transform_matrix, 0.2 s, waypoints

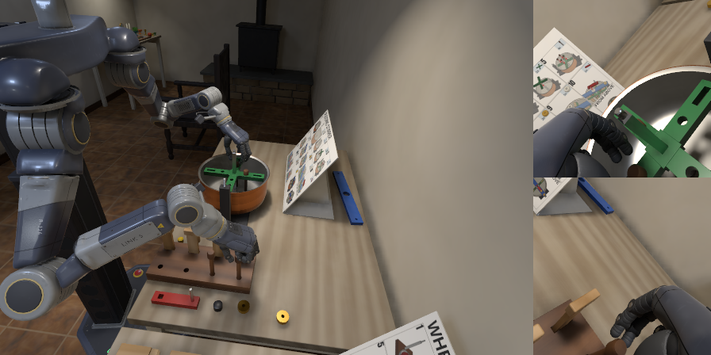R 438 -254 119, 0 0 -100, 98 18 0, 20, tips 15 27 124, 23 64 125, 6 61 125, -10 40 66, -21 39 59. L 423 172 156, 3 -2 -100, -87 49 -3, 32, tips 15 -23 124, 24 -70 126, 6 -70 125, -10 -41 61, -22 -40 56. Base. Camera 441 -714 696, 9 81 -57, 100 -7 7
right matrix: -0.181 0.983 0.000 0.438 0.983 0.181 0.000 -0.254 0.000 0.000 -1.000 0.119; gripper: 0.020; thumb: 0.015 0.027 0.124; index: 0.023 0.064 0.125; middle: 0.006 0.061 0.125; ring: -0.010 0.040 0.066; little: -0.021 0.039 0.059
left matrix: -0.492 -0.870 0.025 0.423 -0.871 0.492 -0.017 0.172 0.002 -0.030 -1.000 0.156; gripper: 0.032; thumb: 0.015 -0.023 0.124; index: 0.024 -0.070 0.126; middle: 0.006 -0.070 0.125; ring: -0.010 -0.041 0.061; little: -0.022 -0.040 0.056
base: 0.000 0.000 0.000

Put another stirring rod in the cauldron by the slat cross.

right matrix: -0.181 0.983 -0.001 0.438 0.983 0.181 0.001 -0.254 0.001 0.000 -1.000 0.119; gripper: 0.013; thumb: 0.015 0.031 0.124; index: 0.023 0.060 0.125; middle: 0.006 0.056 0.125; ring: -0.010 0.040 0.065
left matrix: -0.515 -0.857 0.018 0.415 -0.857 0.515 -0.012 0.175 0.001 -0.022 -1.000 0.195; ring: -0.010 -0.040 0.064; little: -0.021 -0.039 0.058
